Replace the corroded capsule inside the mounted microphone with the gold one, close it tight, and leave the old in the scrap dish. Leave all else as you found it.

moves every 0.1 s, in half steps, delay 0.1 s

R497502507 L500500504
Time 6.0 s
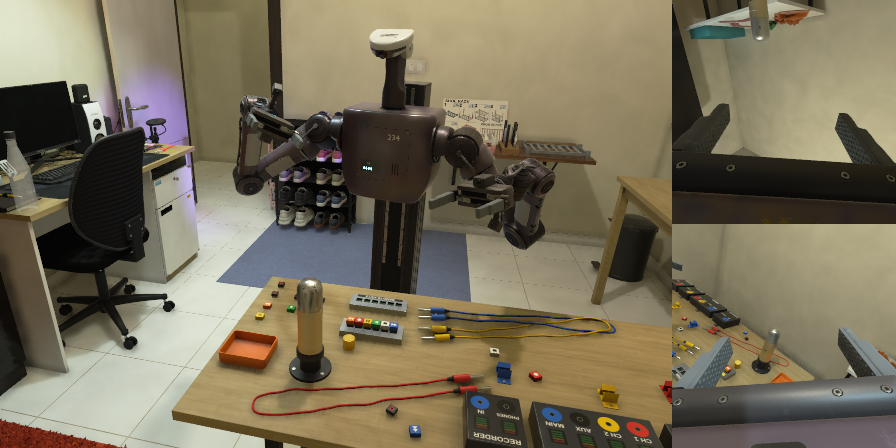C522 R468556523531508405416457468110e428615626 L562582470421507439560485421110e640630561

R497500507 L499498503
R497490507e493476485 L498488504e501482490
R499478506e495464484 L499474506e502468492
R499466506e495454484 L500464504e502458492
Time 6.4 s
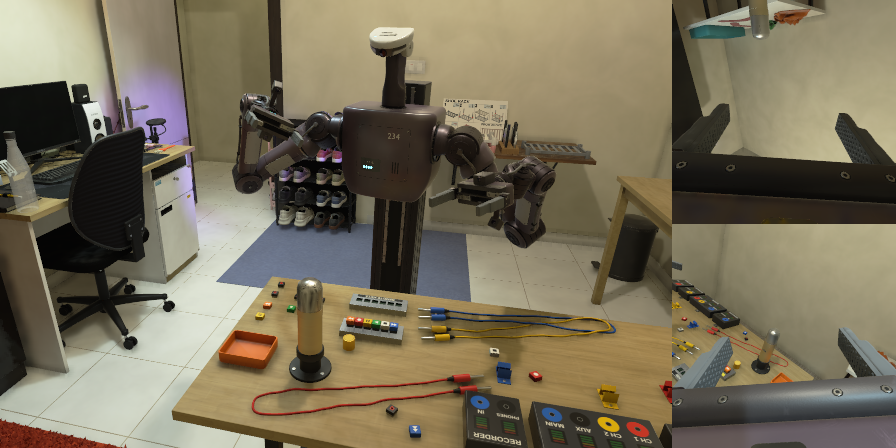C522 R468554523531508405416457468110e427613626 L562580470421507439560486421110e640628561

R499456506e491444482 L500456504e503452486
R497450507e487436483 L499448503e505448482
R497454507e489440483 L499452503e504450483
R497460507e493448485 L498458504e502454489
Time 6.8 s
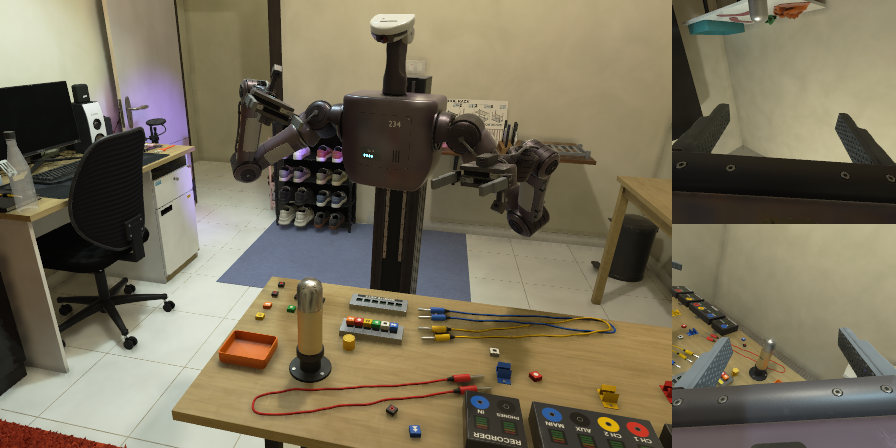C522 R468544523531508405416457468110e427603625 L562569470421507438560486421110e640619560

R497464507e495450484 L499460506e502456492
R497466507e496452486 L499464506e500458493
R498464508e496452486 L500464504e500456493
R498460508e493446485 L500458504e502452489
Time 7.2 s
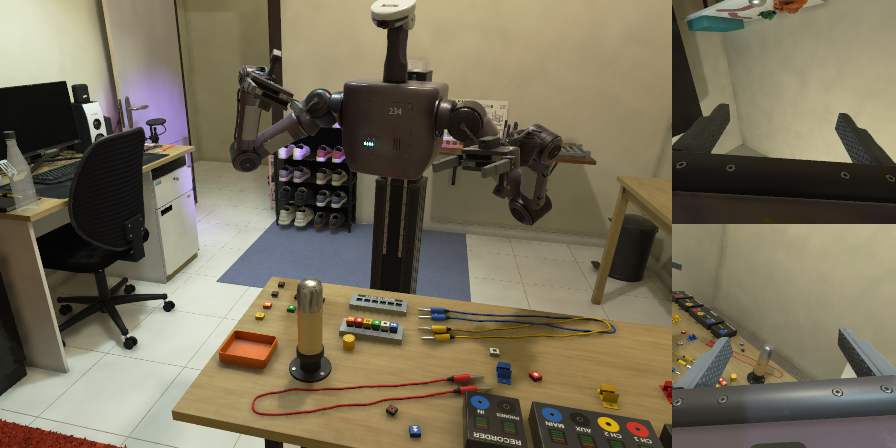C522 R468535523531508405416457468110e427594625 L562560470421507438560486421110e640610560

R499460506e492448484 L500458504e502454489
R497464507e495450484 L498462504e501456490
R497462507e495450484 L498460504e502454489
R497462507e495448484 L499458506e502454489
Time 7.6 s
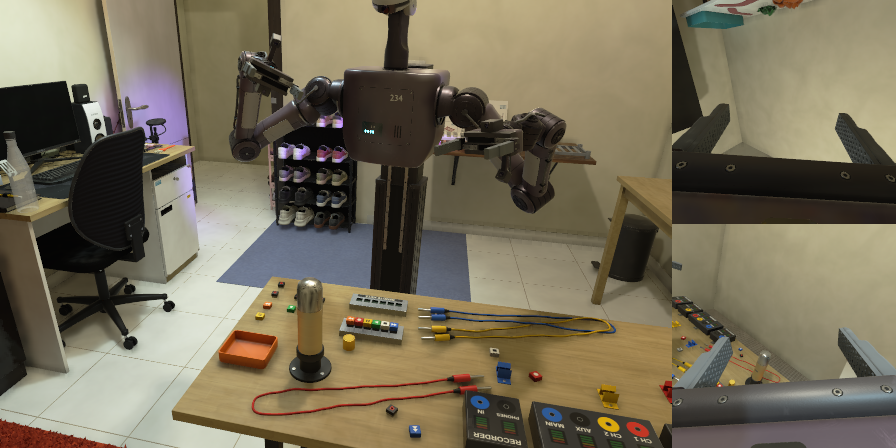C522 R468526523531508405416457468110e427585625 L562551470421507439560486421110e640601560

R497464507e495450484 L499460506e501454490
R498468508e496454486 L499466506e500456493
R498476508e500462488 L500474504e499462498
R497486507e499474487 L500486504e500476496
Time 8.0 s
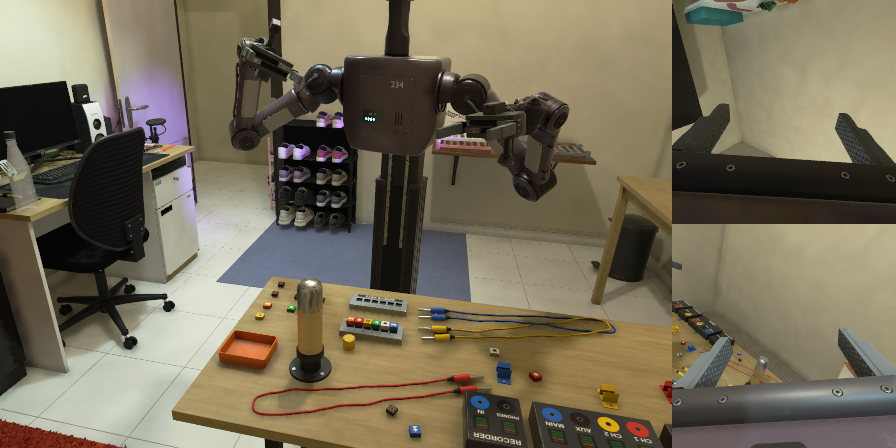C522 R468517523531508405416457468110e428575626 L562542470421507438560485421110e640590561

hold
L498500504
hold
hold
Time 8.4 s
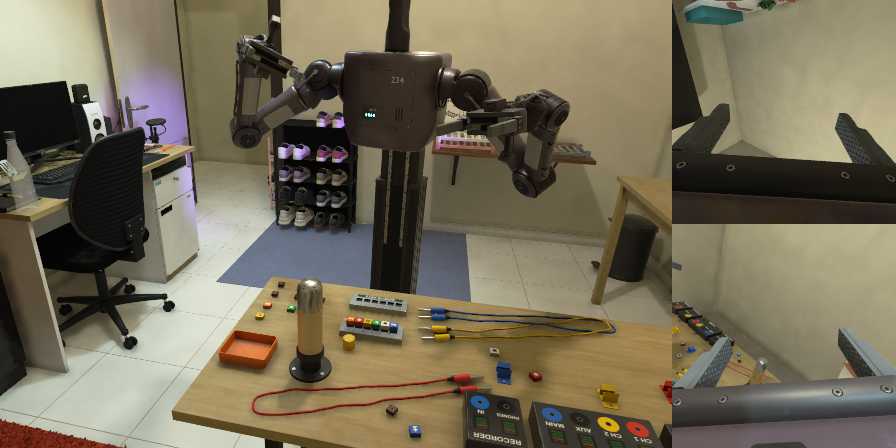C522 R468516523531508405416457468110e428575626 L562542470421507438560486421110e640590561

hold
B503500500
B512501500
B523501499
B533501498
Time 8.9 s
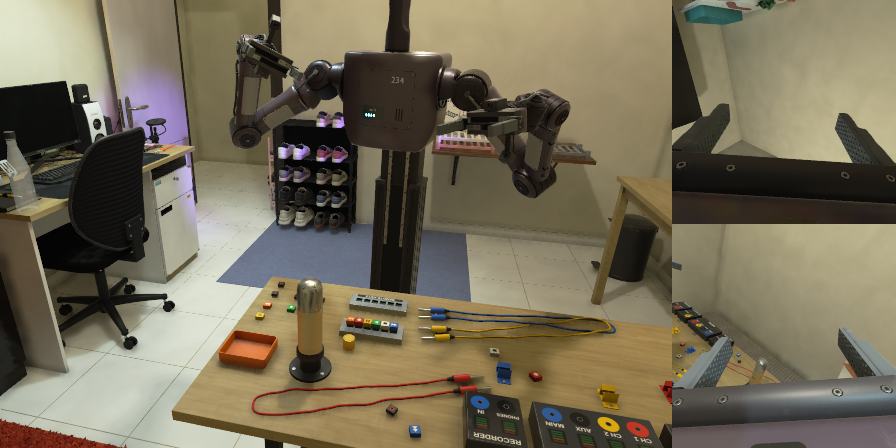C522 R468516522531508405416456468110e427574624 L562542469422507438560485422110e639590560

B541502498
R495504503 B545502499
B543502499
B538502499
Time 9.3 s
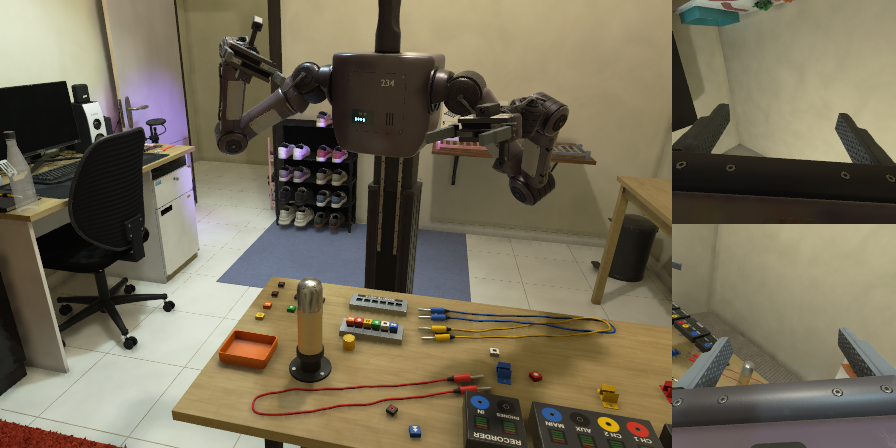C522 R457518503531509405415458468110e420574608 L552543450421508439560485421110e633590544

B531502499
B521501500
R498496511 L501494509 B510500500
hold
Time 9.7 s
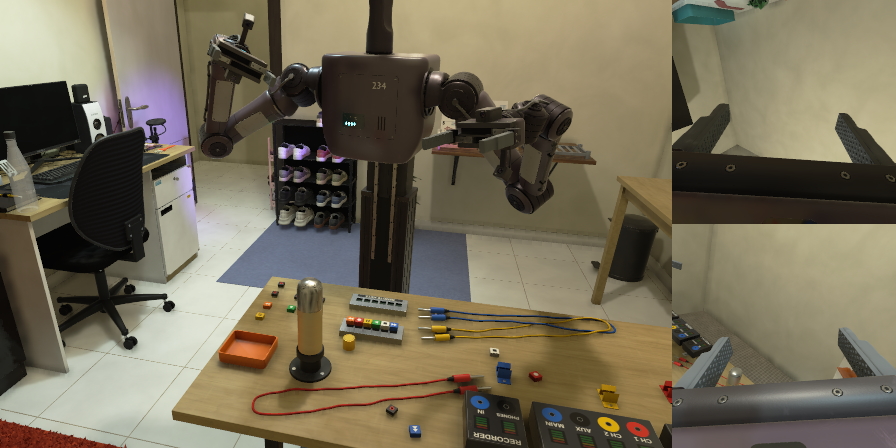C522 R456517492531508405416456469110e414573595 L550542438421508439560485421110e627591533

R497496514
hold
hold
hold
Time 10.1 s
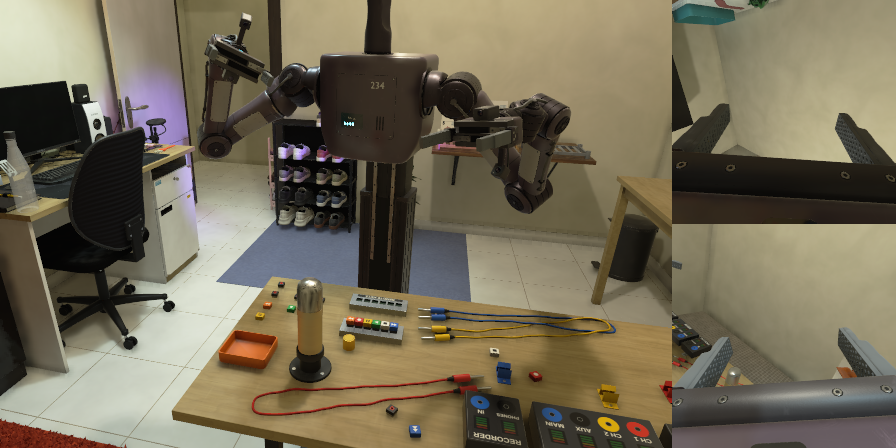C522 R455516493531508405415457469110e414573595 L549542439421508439560485421110e627590532

L501500502
hold
hold
R501500509500500500500 L490510506506500494465
